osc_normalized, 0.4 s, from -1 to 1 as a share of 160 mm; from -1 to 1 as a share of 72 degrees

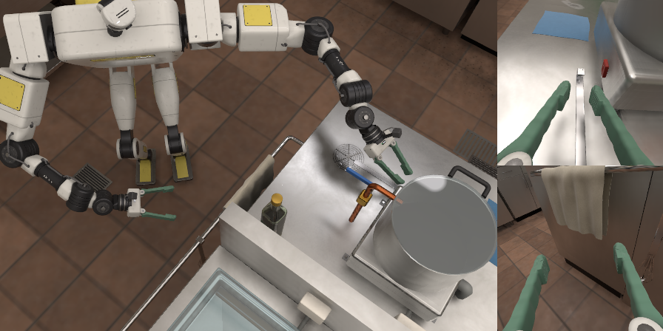R 552 93 714, 0 95 -31, 100 1 1, 105. L 662 889 974, 67 56 -50, 64 -77 -1, 32. Camera 1295 249 2390, -46 8 -88, 13 99 2

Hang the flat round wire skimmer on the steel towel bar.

[0.000, 0.000, 0.000, 0.001, 0.002, -0.001, -0.70, 0.059, 0.050, -0.039, 0.000, 0.000, 0.000, 0.48]
